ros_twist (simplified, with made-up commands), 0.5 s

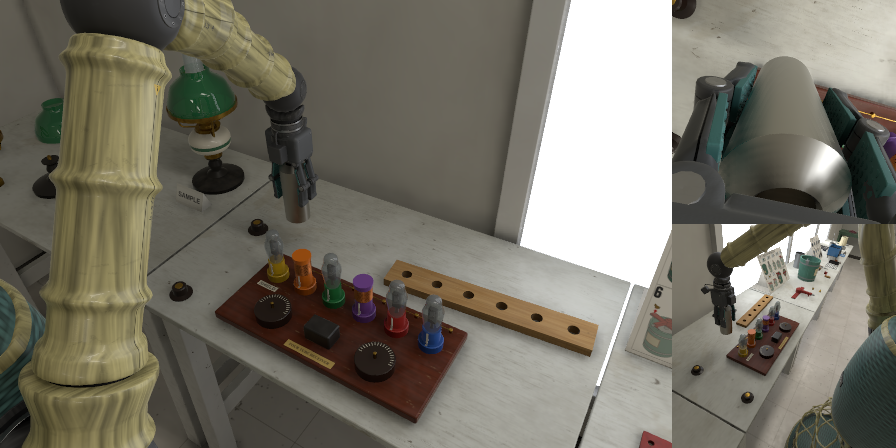R 739 -53 201, 0 0 -100, -9 -100 0, 52. Camera -33 -620 852, 67 41 -62, 48 -87 -5

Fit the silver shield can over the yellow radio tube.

twist: {linear: {x: -0.150, y: 0.016, z: 0.073}, angular: {x: 0.00, y: 0.00, z: 0.00}}
gripper: {position: 0.039}
